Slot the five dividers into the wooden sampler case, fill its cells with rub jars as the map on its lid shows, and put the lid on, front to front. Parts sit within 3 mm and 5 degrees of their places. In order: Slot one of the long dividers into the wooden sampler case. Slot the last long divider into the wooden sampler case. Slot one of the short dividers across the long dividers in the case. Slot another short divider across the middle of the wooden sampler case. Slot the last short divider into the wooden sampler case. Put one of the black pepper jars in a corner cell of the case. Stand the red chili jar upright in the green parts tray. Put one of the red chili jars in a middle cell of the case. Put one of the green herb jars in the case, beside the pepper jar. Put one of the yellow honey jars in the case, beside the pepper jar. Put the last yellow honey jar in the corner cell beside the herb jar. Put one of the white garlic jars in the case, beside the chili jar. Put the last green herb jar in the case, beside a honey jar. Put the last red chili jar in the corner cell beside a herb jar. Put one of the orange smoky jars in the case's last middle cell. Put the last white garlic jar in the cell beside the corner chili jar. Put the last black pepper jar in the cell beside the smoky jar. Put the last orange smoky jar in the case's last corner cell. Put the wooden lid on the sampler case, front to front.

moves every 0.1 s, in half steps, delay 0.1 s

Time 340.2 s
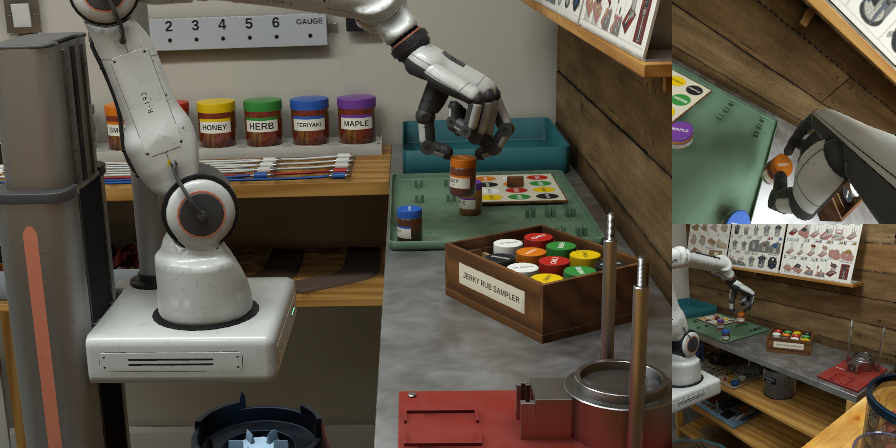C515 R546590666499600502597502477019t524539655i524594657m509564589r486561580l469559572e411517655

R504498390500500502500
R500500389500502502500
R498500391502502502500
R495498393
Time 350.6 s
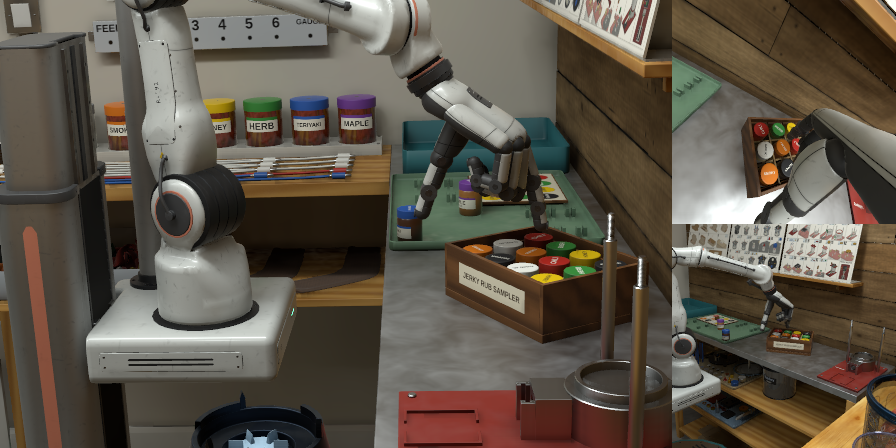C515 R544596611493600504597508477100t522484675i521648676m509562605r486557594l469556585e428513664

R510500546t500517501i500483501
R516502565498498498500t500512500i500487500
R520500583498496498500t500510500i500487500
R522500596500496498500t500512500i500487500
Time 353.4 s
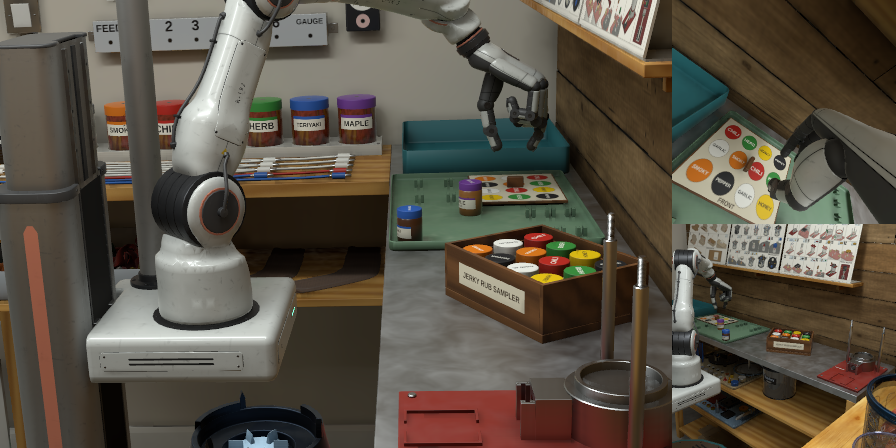C515 R579599752499600499600501492026t521533676i522599678m509562606r486557594l470556585e468521682

R506538529
R501538508
R498528498
R499516496
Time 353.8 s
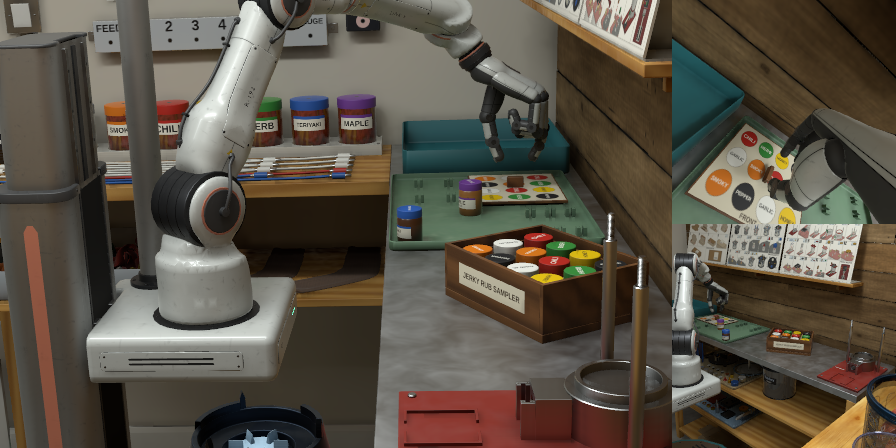C515 R581608760500600500600500493026t522533676i522599678m509562606r486557594l470556585e472525688

R499506496
R498500498500500500500
hold
hold
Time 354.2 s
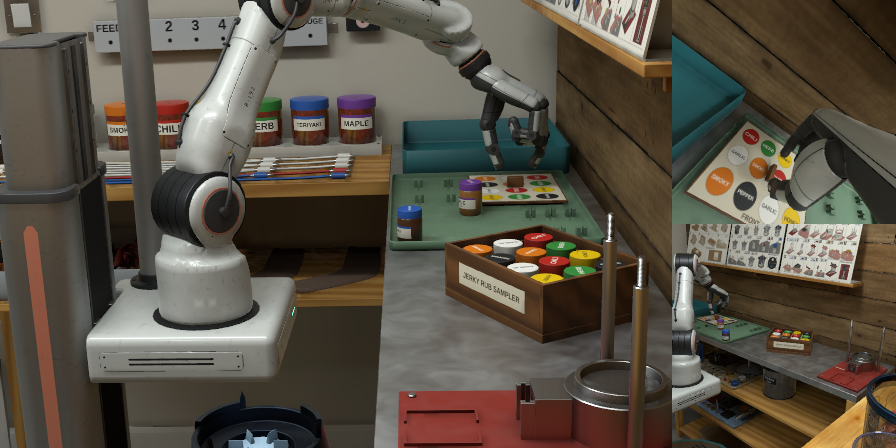C515 R581610760500600500600500494026t522533676i522599678m509562606r486557594l470556585e472525688

hold
hold
hold
R497496496
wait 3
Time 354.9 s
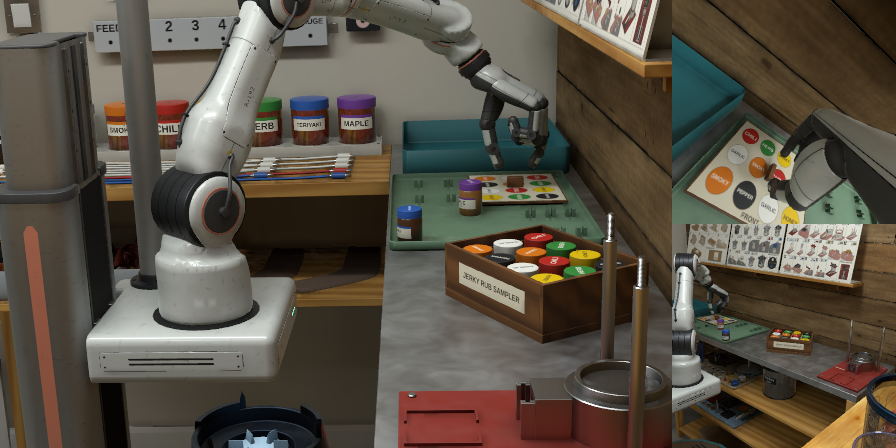C515 R580610760500600500600500494026t522533676i522599678m509562606r486557594l470556585e472524687

R498508498
R496518498
R496528498
R498532500
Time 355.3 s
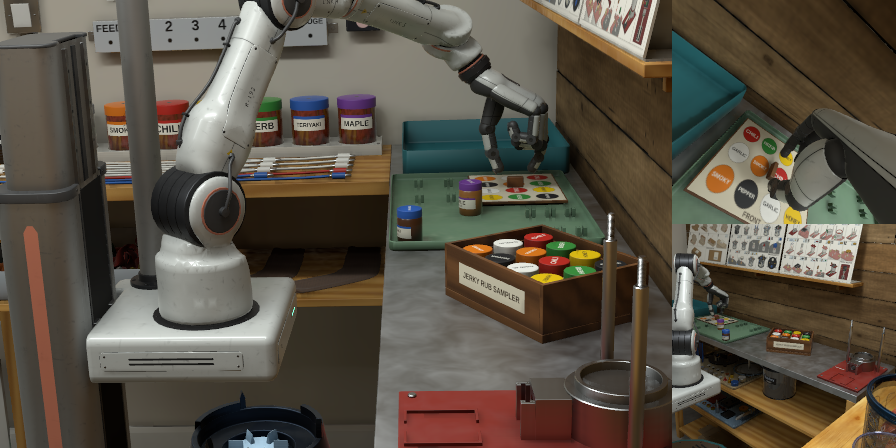C515 R580613759500600500600500494026t522533676i522599678m509562606r486557594l470556585e473525688

R498526500
R498516498
R498504498500500498500
hold
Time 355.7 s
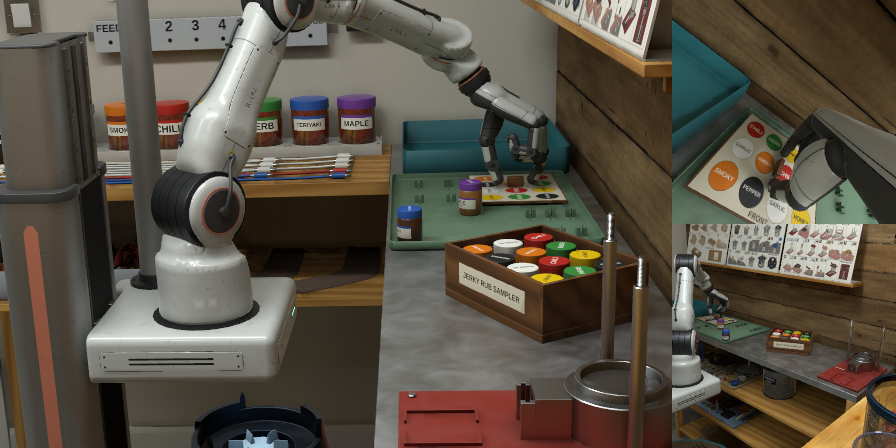C515 R580618760500600500600500494026t522533676i522599678m509562606r486557594l470556585e473525689

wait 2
R498498498t500503500i500499500
R498500498t500505500i500497500
hold
Rt500504500i500497500
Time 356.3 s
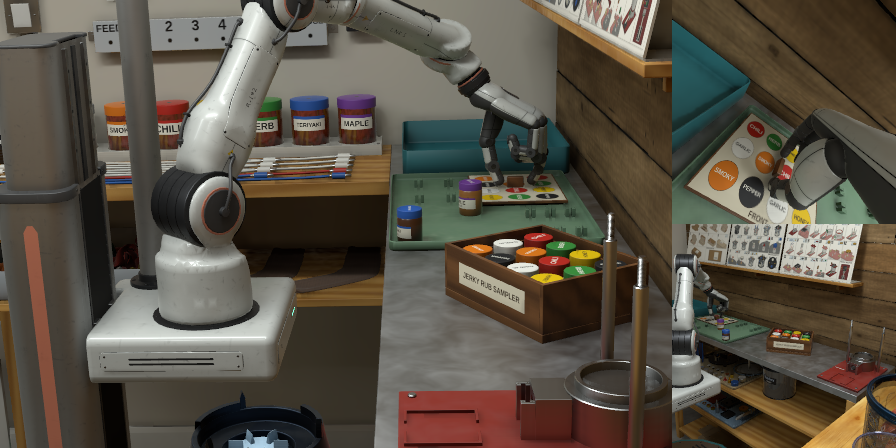C515 R580618760500600500600500494022t522536676i522598678m509561606r486557594l470556585e473525689

Rt500503500i500496500
hold
Rt499503500i499496500
Ri499496500
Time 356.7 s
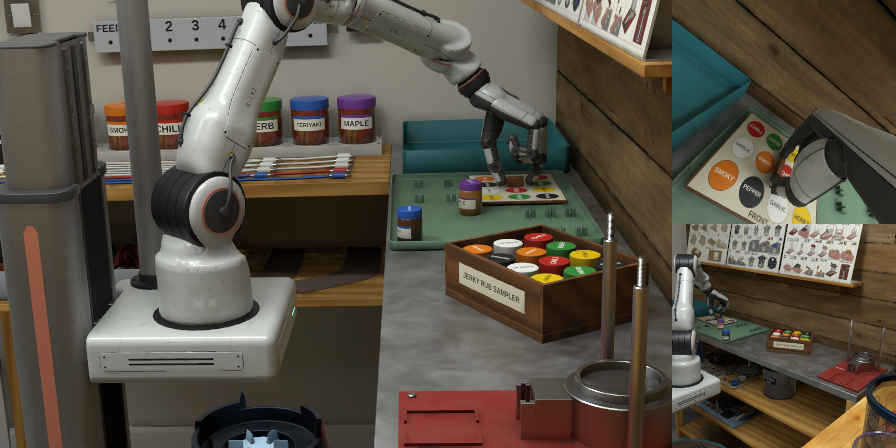C515 R580618760500600500600500494017t522539676i522594678m509561606r486557594l470556585e473525689

Rt500498500i500496500
Ri500495500
Rt500503499i500497499m500500499l500500499
R498496498t501512498i501491497m500500496r500501497l500500497
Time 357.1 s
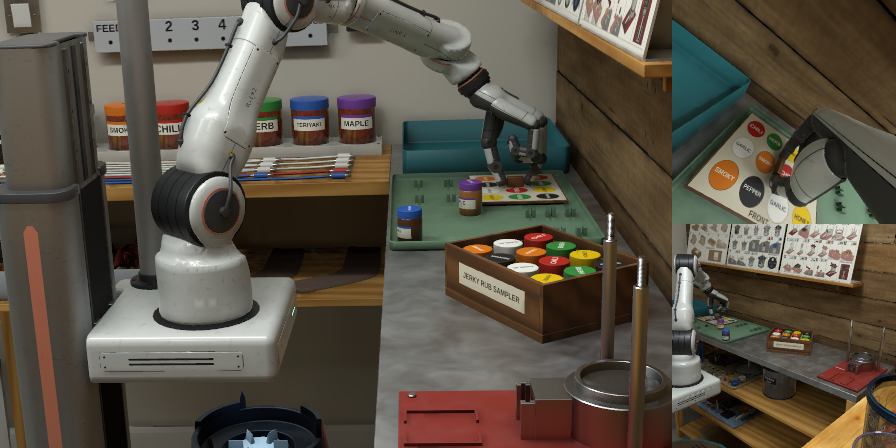C515 R580618760500600500600500494016t521539676i522591678m509561606r486557594l470556585e473525689

R498486498t501519496i502485495m500499495r500500496l501500496
R498472498t502519495i503484495m500500495r500500496l501501496
R498448500t501518495i503483495m500500495r500500496l501501496
R498428500m500500495r500500496l501501496
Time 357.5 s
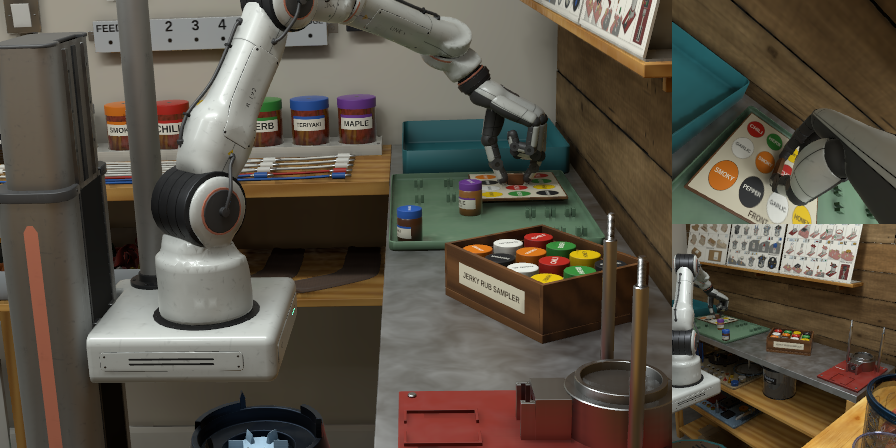C515 R580615759500600500600500493012t522542676i522590678m509561600r486557590l470556581e472525688

R497414494500498500500i502482495m500500496r500500496
R496412483m500500496r500501496l500501497
R496430455500496500500m500500496r499501496l500501497
R494454423500492502500
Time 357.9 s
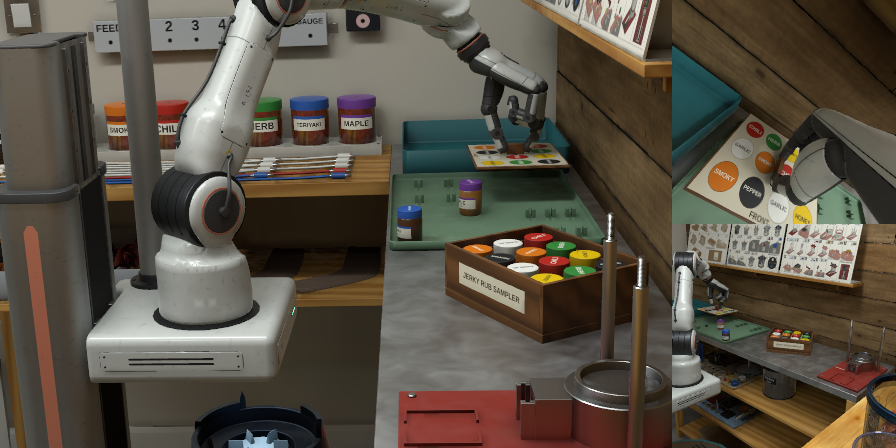C515 R580598757501600500600499495012t521542676i522589678m509562595r486558585l470557576e468521683

R492476400500492502500m500501496r499501496l500501497
R491490394500492500500
R491496394500490500500
R491496392500490500500m500502498r500502499l500501499
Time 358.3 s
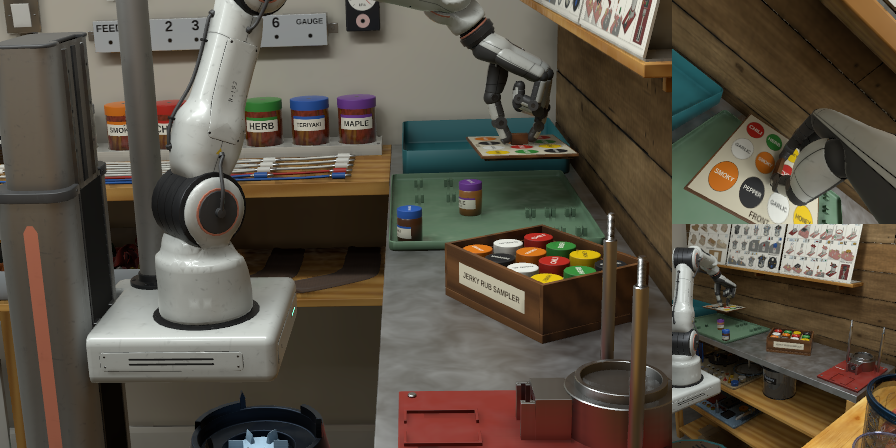C515 R579594739500600500600500500013t521542676i522589678m509562591r486558581l469559573e462517673

R489496392500490500500
R489498394500492502500
R491496394500492502500r500502499
R491496394498490500500
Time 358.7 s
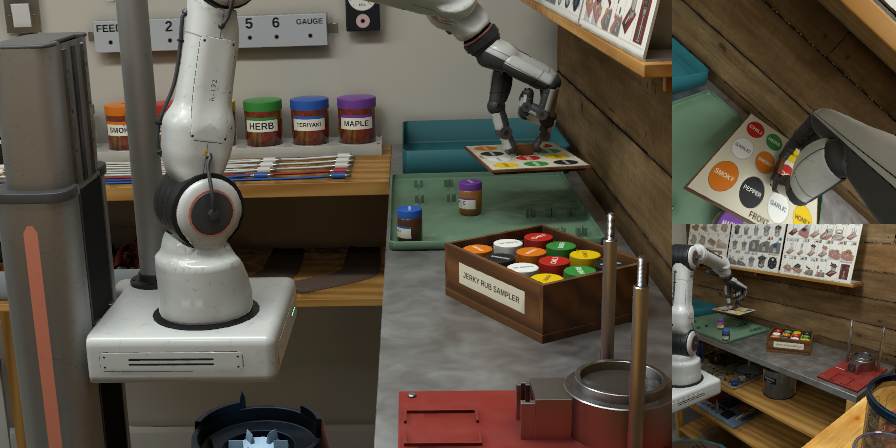C515 R577594713500600501600500509014t521542676i522589678m509564589r486560580l469560572e450513662

R491496392498490500500
R491498392500492500500
R491498392500492500500
R491496392498490500500
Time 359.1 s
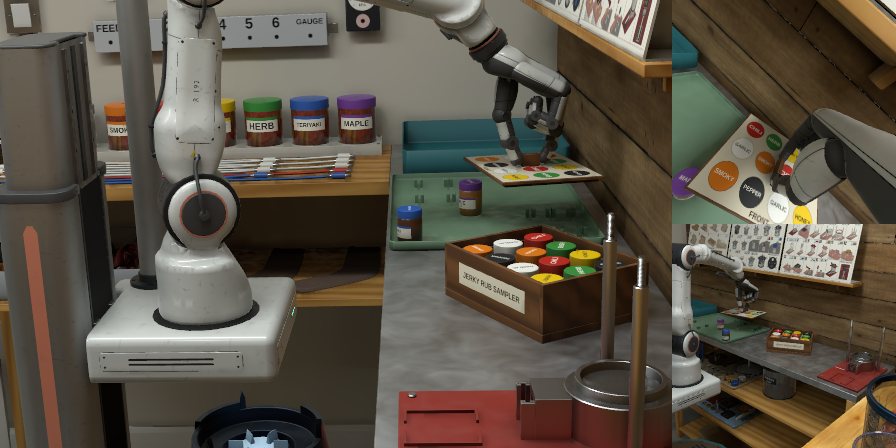C515 R576594693500600501599500515014t521542676i522589678m509564589r486561579l469560572e444512659

R491496392498490502500
R491496394498490502500
R491498394498490500500
R491498394498490500500
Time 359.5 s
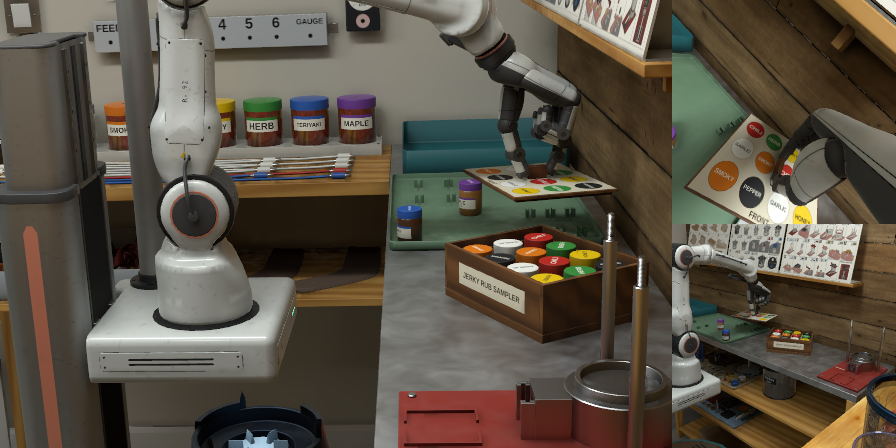C515 R575593669500600500597500523014t521542676i522589678m509564589r486561579l469560572e441512657

R491498394498492502500
R493498394500492502500
R493498394500490502500
R491498394498490500500
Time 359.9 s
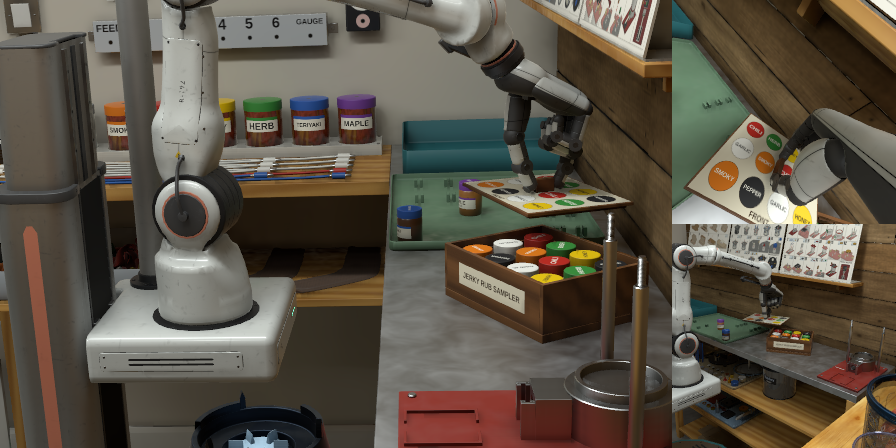C515 R573593643500600501595499531014t521542676i522589678m509564589r486561579l469560572e446513655

R491498392498490500500
R491498394498490502500
R493498396498490502500
R492498400500492502500
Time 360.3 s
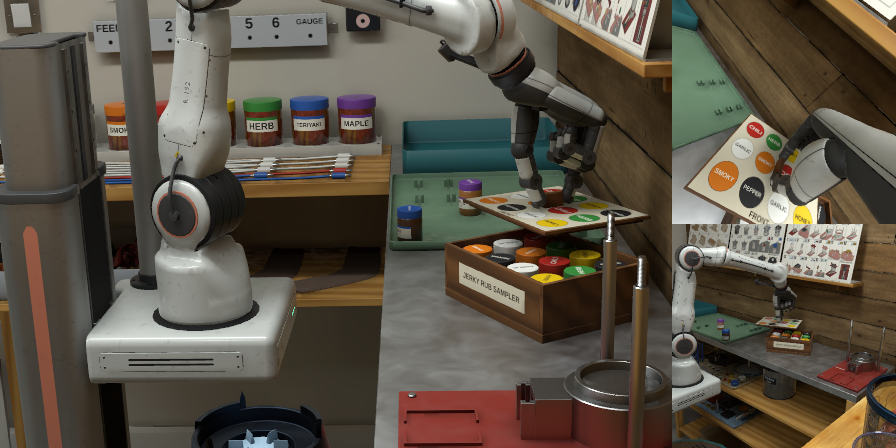C515 R572593620501600500592499538014t521542676i522589678m509564589r486561579l469560572e453514649

R493498410500494502500
R494498423498494502500
R496498439498494500500
R496500453500496500500
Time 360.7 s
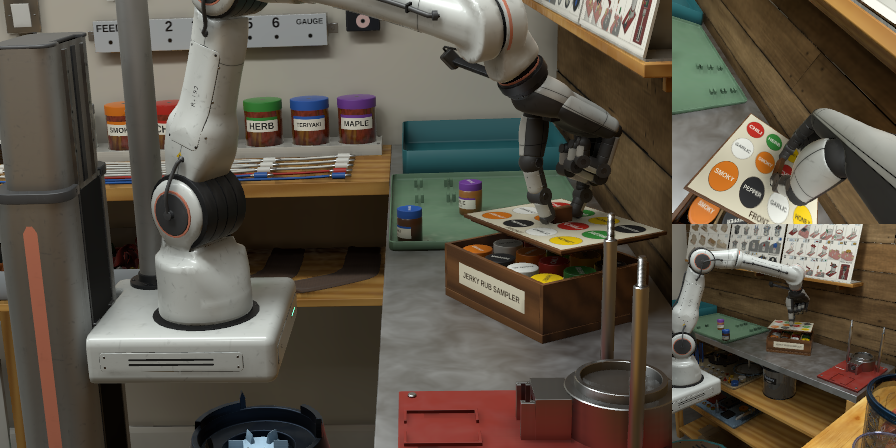C515 R571593601500600500590500543014t521542676i522589678m509564589r486561579l469560572e460516641

R496504471
R498504488498498502500
R498500498
R498498500
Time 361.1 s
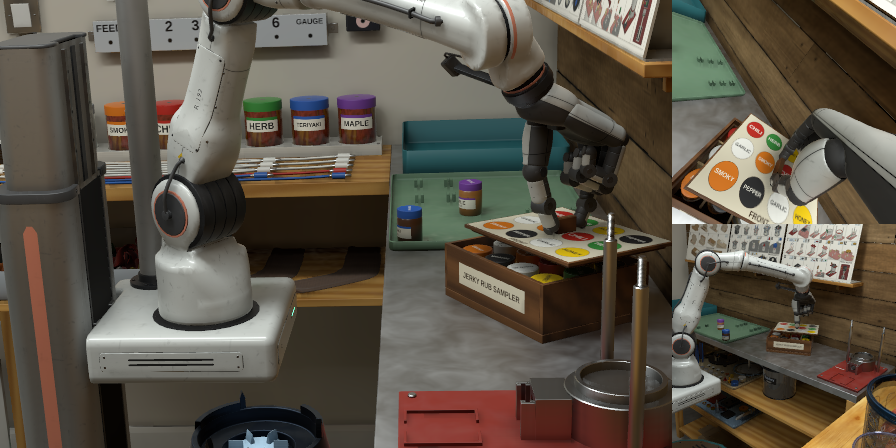C515 R570595595500600500589500545014t521542676i522589678m509564589r486561579l469560572e462517639

hold
hold
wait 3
R499496504
hold
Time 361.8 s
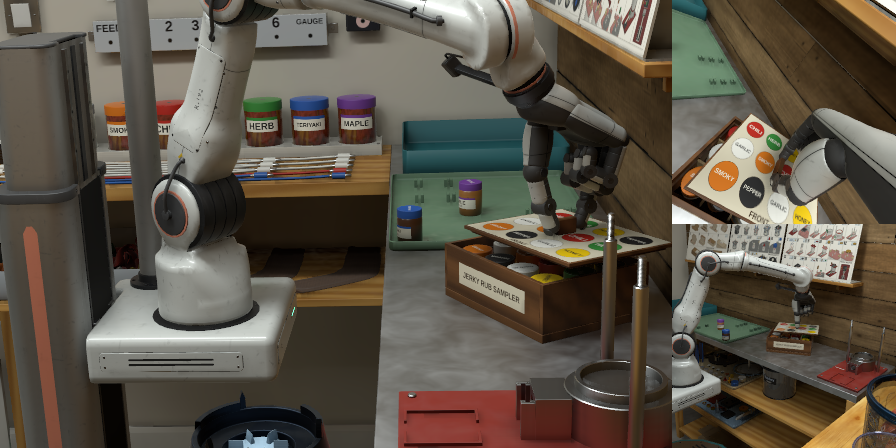C515 R570595595500600500589500545014t521542676i522589678m509564589r486561579l469560572e462517639

R498498504500500498500
hold
hold
R492498503
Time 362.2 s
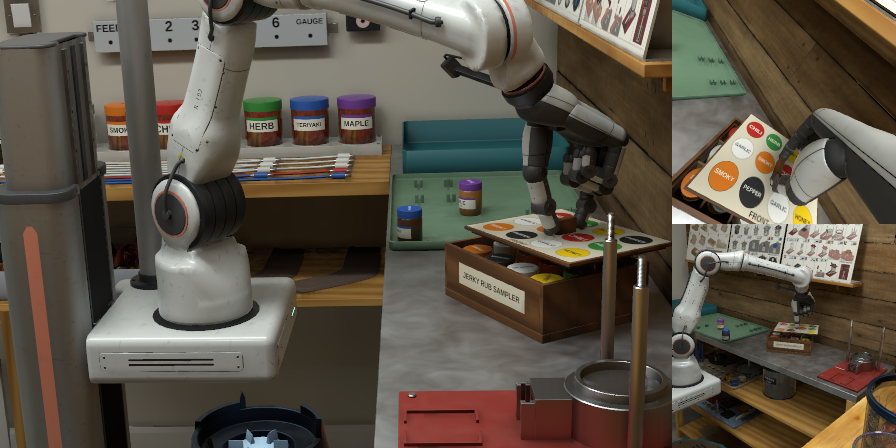C515 R570595596500600500589500545014t521542676i522589678m509564589r486561579l469560572e462517639

R485502508502500500500
R474506515504502501500
R469510518
R474514515502502500500
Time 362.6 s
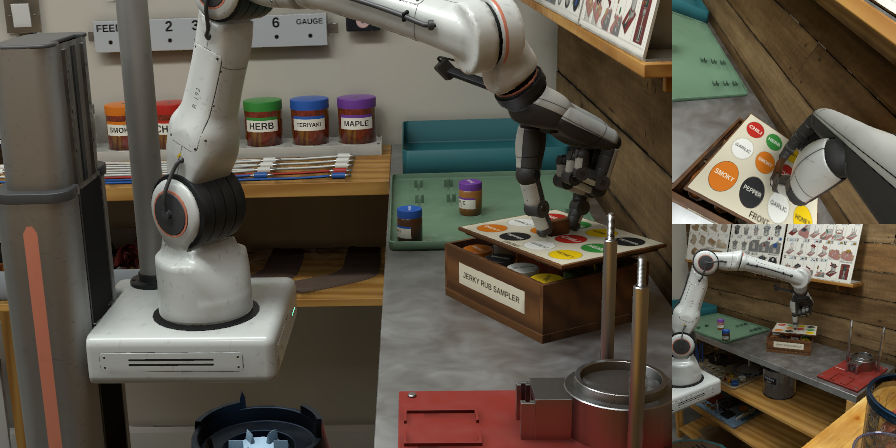C515 R567596598500600501590499544014t521542676i522589678m509564589r486561579l469560572e458516642

R485516510
R493514505
R496510501
R498506500
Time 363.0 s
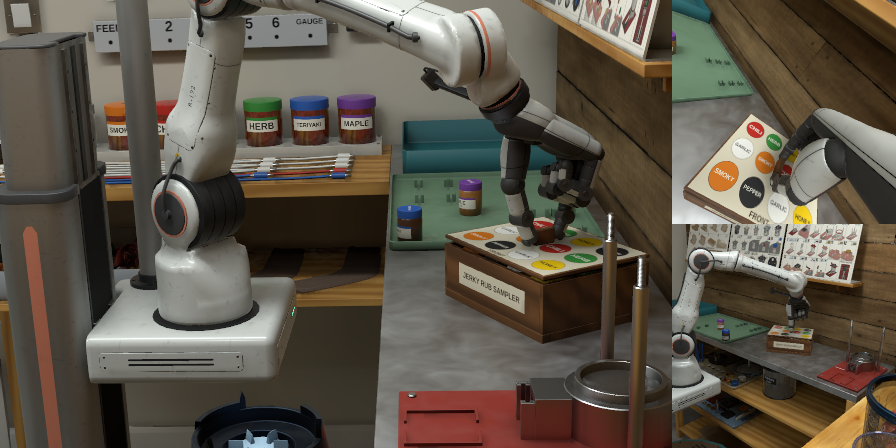C515 R564600600500600502590499544014t521542676i522589678m509564589r486561579l469560572e457515643

R498506500
hold
hold
hold
